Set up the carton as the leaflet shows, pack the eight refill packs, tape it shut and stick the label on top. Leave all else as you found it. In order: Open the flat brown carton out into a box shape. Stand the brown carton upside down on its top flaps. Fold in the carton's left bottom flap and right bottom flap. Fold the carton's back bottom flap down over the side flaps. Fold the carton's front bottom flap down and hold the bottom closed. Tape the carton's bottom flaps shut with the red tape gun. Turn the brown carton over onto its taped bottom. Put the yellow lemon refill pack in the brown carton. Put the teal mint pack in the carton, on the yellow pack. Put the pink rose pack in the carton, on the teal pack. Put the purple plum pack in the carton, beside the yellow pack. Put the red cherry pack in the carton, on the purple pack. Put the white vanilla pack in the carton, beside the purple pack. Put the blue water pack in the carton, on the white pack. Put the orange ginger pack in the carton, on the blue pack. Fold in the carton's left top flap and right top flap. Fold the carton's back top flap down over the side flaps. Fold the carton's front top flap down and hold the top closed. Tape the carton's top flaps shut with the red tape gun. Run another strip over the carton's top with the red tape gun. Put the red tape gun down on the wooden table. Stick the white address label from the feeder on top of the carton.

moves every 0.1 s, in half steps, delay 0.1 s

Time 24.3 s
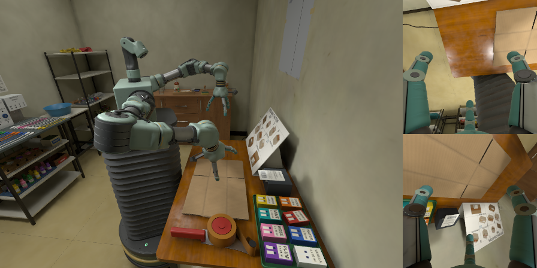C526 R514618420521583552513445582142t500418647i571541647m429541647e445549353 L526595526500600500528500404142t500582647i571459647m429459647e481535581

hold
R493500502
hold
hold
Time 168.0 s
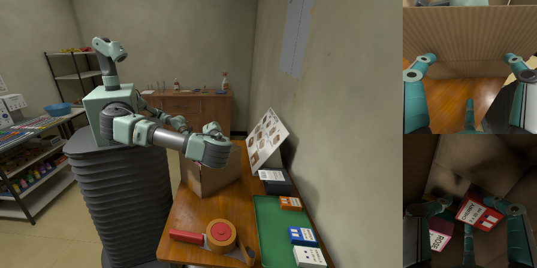C526 R510652446500600500560500420067t500454647i535518647m465517647e508579377 L488642476548553430443457430135t500575647i566462646m435462647e415619571

R497458500t500499500i506505500
R494426503t500501500m496504500
R493394505m499502499
R490364507
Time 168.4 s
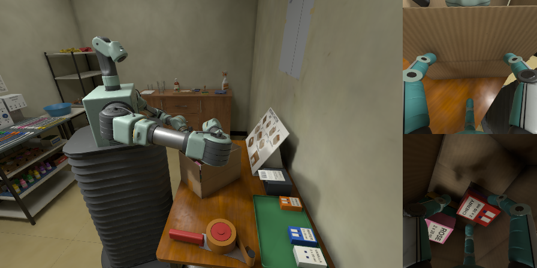C526 R510647446500600500560500420079t500452647i541523647m459523647e509576377 L488642476548553430443457430135t500575647i566462646m435462647e415619571

R495344506
R508344488
R527358462500504500500
R554394424500518497500e476440429
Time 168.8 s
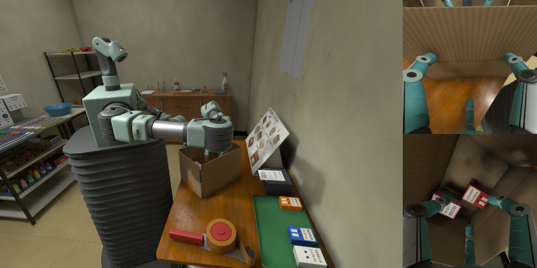C526 R509625446500600500560500420079t500452647i541523647m459524646e510562376 L488642476548553430443457430135t500575647i566462646m435462647e415619571

R580430394501536493500
R597466369501560487500
R605492357502580480500
R609510353505594477500
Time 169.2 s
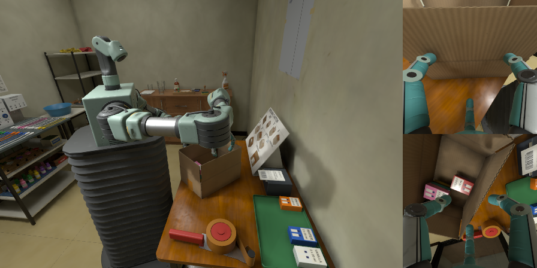C526 R522611430504600500542498409079t500452647i541523647m459524646e503554359 L488642476548553430443458430135t500575647i566462646m435462647e415619571

R609522353508600474500
R608530354510604474500
R608536354513604474500
R608540354517604472500
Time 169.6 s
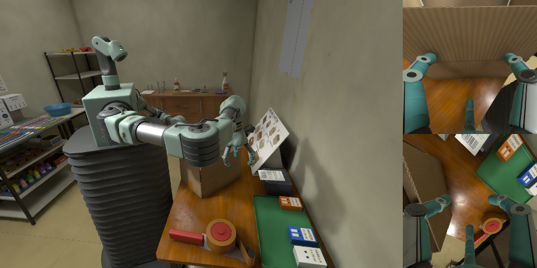C526 R538614410515599499496500400079t500452647i541523647m459524646e497558348 L488642476548553430443458430135t500575647i566462646m435462647e415619571

R608542354520602472500
R608542354524602471500
R608542354527600471500
R608542354530600471500
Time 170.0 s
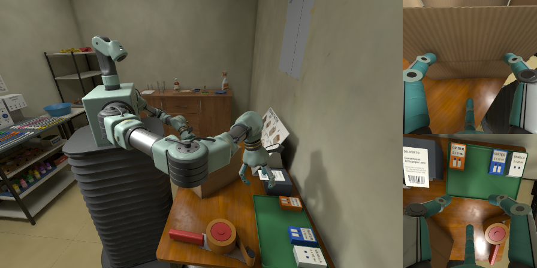C526 R556621387528596497444514419079t500452647i541523647m459524646e490564339 L488642476548553430443458429135t500575647i566462646m435462647e415619571

R606542356534598469500
R608542357537596469500
R605544360540592469500
R596552373537582472500
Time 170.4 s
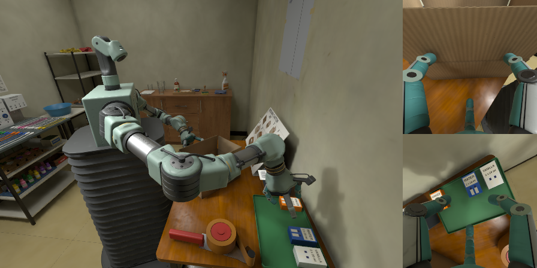C526 R573628363540591495414535463079t500452647i541523647m459524646e486571336 L488642476548553430443458429135t500575647i566462646m435462647e415619571

R581564392532568478500
R558576426521546484500
R534584458512526490500
R515578484
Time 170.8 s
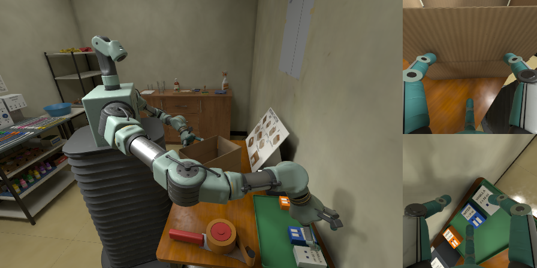C526 R588637344549587493413549506079t500452647i541523647m459524646e489578340 L488642476548553430443458429135t500575647i566462646m435462647e415619571

R504564496
R500538500
hold
hold
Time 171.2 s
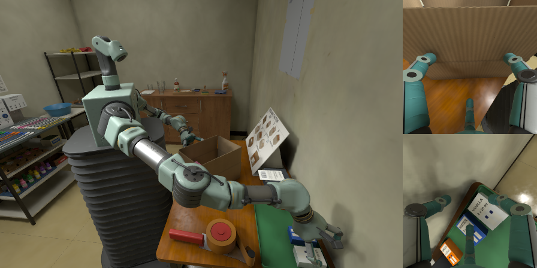C526 R590649342550586493415551512079t500452647i541523647m459524646e491585344 L488642476548553430443458429135t500575647i566462646m435462647e415619571

hold
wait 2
R496496504
hold
R496494504
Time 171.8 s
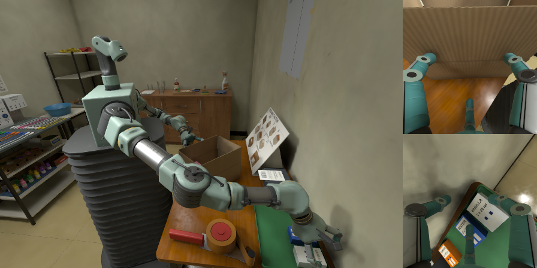C526 R590649342551586493415551511079t500452647i541523647m459524646e491585345 L488642476548553430443458429135t500575647i566462646m435462647e415619571

hold
hold
R496504499t500501500i499500499m501500500
R496514496500502500500t500505500i493497499m506497500
R494526495t500501500i499500500m501500500
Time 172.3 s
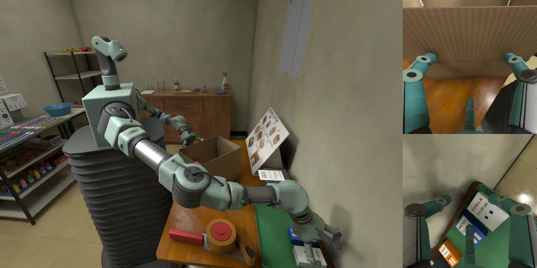C526 R590649342551586493415551511079t500452647i541523647m459524646e491585344 L488642476548553430443458429135t500575647i566462646m435462647e415619571

R496532496
R496532499t500499500m499501500
R497528500
hold
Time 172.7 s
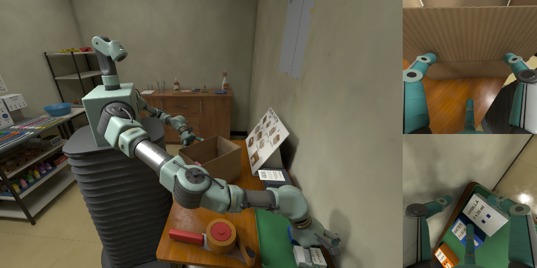C526 R590654341550586493415551512076t500454647i540523647m460523646e491587346 L488642476548553430443458429135t500575647i566462646m435462647e415619571

R496508502m499500500
hold
hold
hold
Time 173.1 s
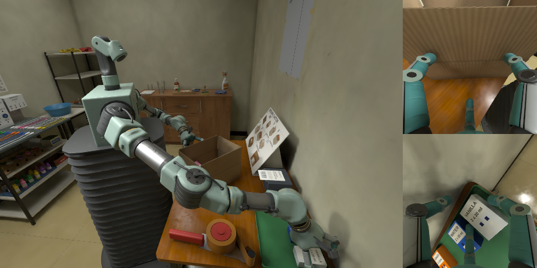C526 R590656341551586493415551512075t500454647i540523647m460522646e491589347 L488642476548553430443458429135t500575647i566462646m435462647e415619571

Ri491495500
Rm512495500
hold
hold
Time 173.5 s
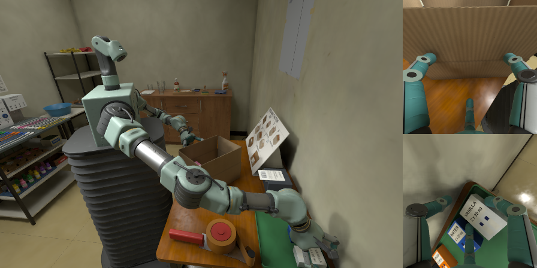C526 R590657341550586493415551513067t500454647i533519647m465520646e491589347 L488642476548553430443458429135t500575647i566462646m435462647e415619571

Ri496499499m507498500
Ri493499499m508498500
Ri490499498m509497500
Ri488500497m510497499
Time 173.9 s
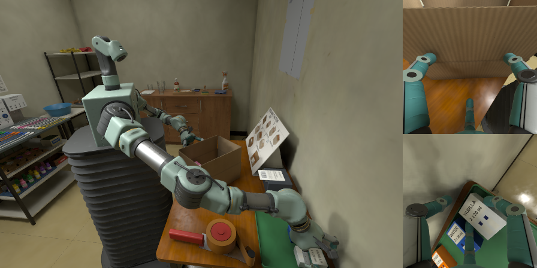C526 R590657341550586493415551512064t500454647i534518647m468517647e491589347 L488642476548553430443458429135t500575647i566462646m435462647e415619571

Ri486500497
Ri484500496
hold
hold
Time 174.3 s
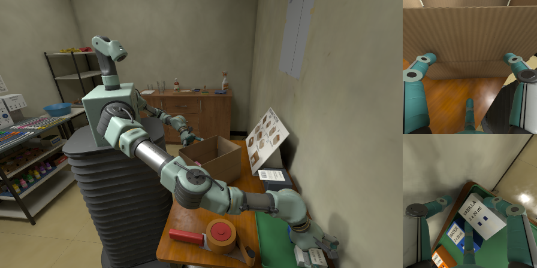C526 R590657341550586493415551512063t500454647i532519646m467515648e491589347 L488642476548553430443458429135t500575647i566462646m435462647e415619571

R499486501
R497472503
R492450509
R482430519
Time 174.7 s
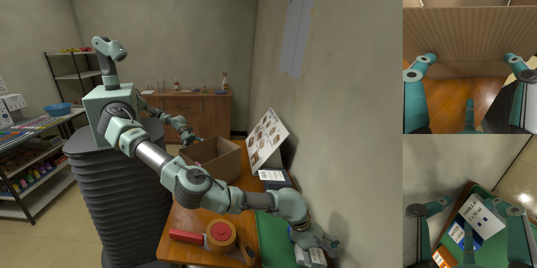C526 R590655341550586493415551512064t500454647i531520646m466516648e491588347 L488642476548553430443458429135t500575647i566462646m435462647e415619571

R465414541500502500500
R446408567501504501500
R426410595506510505500
R412412612510514510500
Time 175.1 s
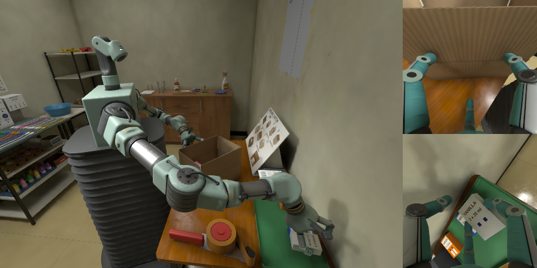C526 R585643348550586492415551513064t500454647i531520646m466516648e487582339 L488642476548553430443458429135t500575647i566462646m435462647e415619571

R406414622513520515500
R403414625516524518500
R403414628516528521500
R400416628516530521500
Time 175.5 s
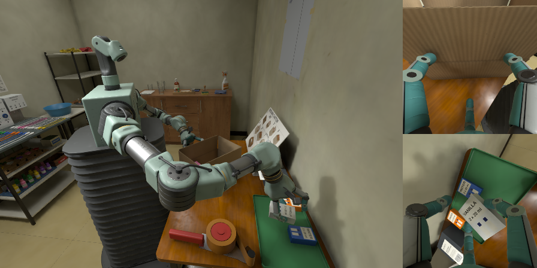C526 R570630367543590493414544526064t500454647i530520646m466515648e484576334 L488642476548553430443458429135t500575647i566462646m435462647e415619571

R402416630515530522500
R402416630515530522500
R402416630515530522500
R402418630514532524500
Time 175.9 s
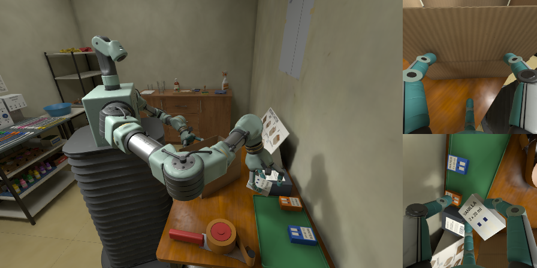C526 R553616389531595495416530545064t500454647i530520646m466515648e489570339 L488642476548553430443458429135t500575647i566462646m435462647e415619571

R399424633512532522500
R399430635511532524500
R399440638511532524500
R401450642509532522500e562468598
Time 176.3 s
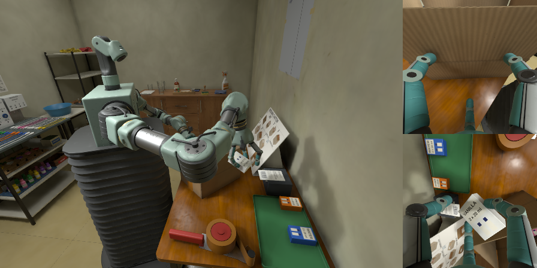C526 R539607407521598496421519559064t500454647i530520646m466515648e495566346 L488642476548553430443458429135t500575647i566462646m435462647e415619571

R406466648508532524500e561476611
R414482652506530522500e558484620
R421498653506530522500e553496634
R429510653505526518500
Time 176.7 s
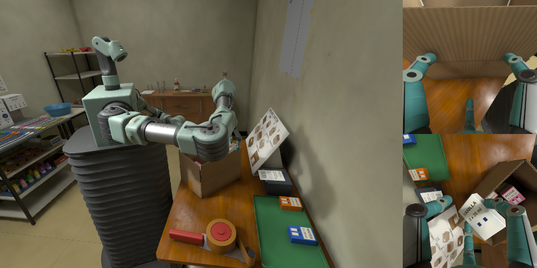C526 R525602430509600498431507572064t500454647i530520646m466515648e505562362 L488642476548553430443458429135t500575647i566462646m435462647e415619571

R440514635503520514500
R450514612502514510500
R466508572503508506500
R482502537
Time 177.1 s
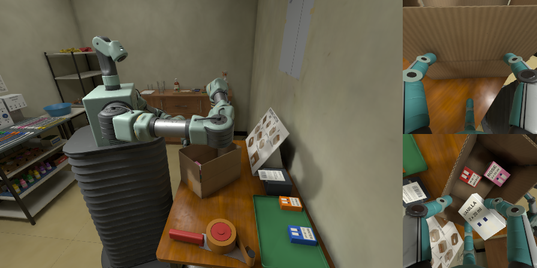C526 R515605453500600499440501580064t500454647i530520646m466515648e512564385 L488642476548553430443457430135t500575647i566462646m435462647e415619571

hold
hold
hold
hold
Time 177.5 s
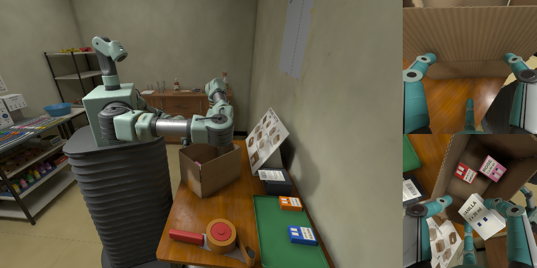C526 R514605454500600500440500580064t500454647i530520646m466515648e512564387 L488642476548553430443458430135t500575647i566462646m435462647e415619571

hold
hold
R498498496
R498500496
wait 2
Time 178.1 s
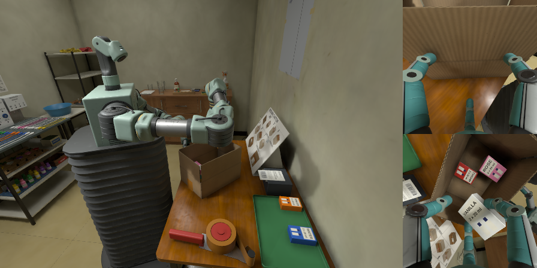C526 R514605454500600500440500580064t500454647i530520646m466515648e512565386 L488642476548553430443457430135t500575647i566462646m435462647e415619571

hold
R501526499
R506558503
R514600505
R520628508
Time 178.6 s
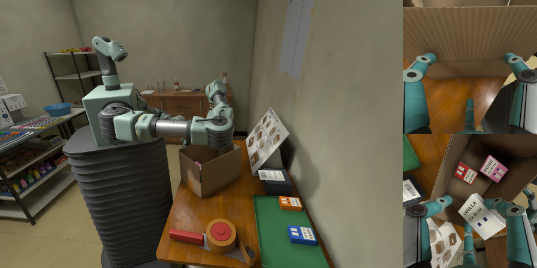C526 R515608454500600500440500580064t500454647i530520646m466515648e512567386 L488642476548553430443458430135t500575647i566462646m435462647e415619571

R523646510
R520650511
R514644508
R507632504e480574506
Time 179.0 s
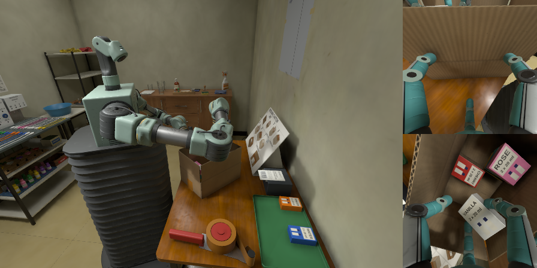C526 R518630456499600500440500580064t500454647i530520646m466515648e510581387 L488642476548553430443457430135t500575647i566462646m435462647e415619571

R501612501
R497592503
R493566507
R489546512e494524516
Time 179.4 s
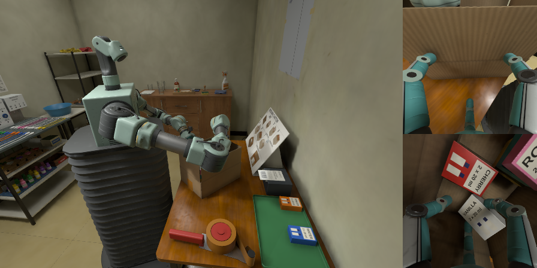C526 R520651457500600500440500580064t500454647i530520646m466515648e506593388 L488642476548553430443458430135t500575647i566462646m435462647e415619571

R485530516e498510517
R484524518e501504520
R486520515
R490520510
